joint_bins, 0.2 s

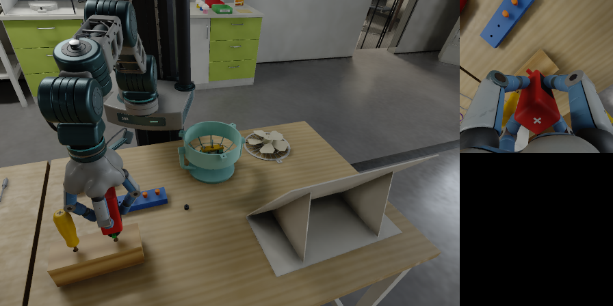R joints -25 15 36 69 0 75 -16, 674 146 173, 0 0 -100, 90 43 0, 36, tips 0 -28 157, 30 0 157, 0 26 157, -25 0 157. Torso joints 567. Base. Camera 1036 395 654, -78 -1 -62, -7 99 8

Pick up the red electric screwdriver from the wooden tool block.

128 128 128 128 128 128 128 33 128 126 129 131 128 130 128 131 130 125 128 130 128 128 128 128
